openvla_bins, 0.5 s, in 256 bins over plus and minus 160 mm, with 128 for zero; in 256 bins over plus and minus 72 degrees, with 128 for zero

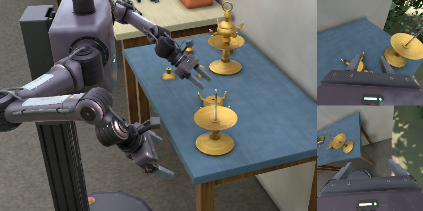R 11 142 1337, 60 38 70, 27 73 -63, 110. L 183 -91 1901, 76 65 -1, -45 50 -74, 58. Base. Camera 1910, -4 -84 -54

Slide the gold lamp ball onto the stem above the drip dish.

128 128 128 128 128 128 255 126 83 212 127 98 110 135 128 128 128
